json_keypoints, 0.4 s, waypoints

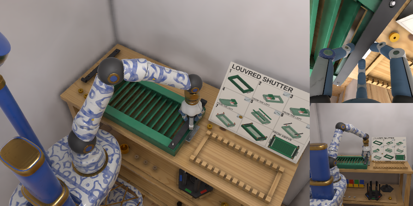R 430 -295 66, 2 -2 -100, -2 -100 2, 36, tips 0 -24 148, 23 15 147, -23 15 147. Base. Camera -328 -629 1220, 51 36 -78, 54 -84 -3
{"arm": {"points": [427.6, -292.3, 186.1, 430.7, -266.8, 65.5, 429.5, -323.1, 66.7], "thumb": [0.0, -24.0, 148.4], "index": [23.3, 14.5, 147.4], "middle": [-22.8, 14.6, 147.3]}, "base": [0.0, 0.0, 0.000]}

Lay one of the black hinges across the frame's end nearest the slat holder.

{"arm": {"points": [430.3, -290.1, 181.8, 430.2, -273.5, 61.2, 429.3, -314.7, 62.6], "thumb": [0.0, -7.3, 141.6], "index": [18.8, 4.4, 144.5], "middle": [-18.2, 4.5, 144.2]}}
